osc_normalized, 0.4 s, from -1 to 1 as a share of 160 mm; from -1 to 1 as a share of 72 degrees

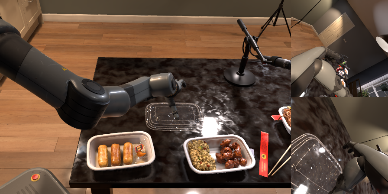R 613 -414 65, 30 -29 -91, 76 65 5, 96, tips 17 -34 111, 32 130 106, 6 131 107, -20 130 104. L 596 106 625, -7 -100 -1, -99 7 10, 96, tips 17 13 122, 29 -106 124, 6 -107 125, -18 -107 121. Camera -63 -870 763, 56 53 -64, 70 -72 2

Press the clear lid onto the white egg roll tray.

[0.000, -0.001, -0.132, 0.000, 0.000, 0.000, -1.00, 0.000, 0.000, 0.000, 0.000, 0.000, 0.000, 0.000, 0.000, 0.000, 0.000, 0.000, 0.000, 0.000, 0.000, 0.000, 0.000, 0.000, 0.000, -1.00, 0.000, 0.000, 0.000, 0.000, 0.000, 0.000, 0.000, 0.000, 0.000, 0.000, 0.000, 0.000]
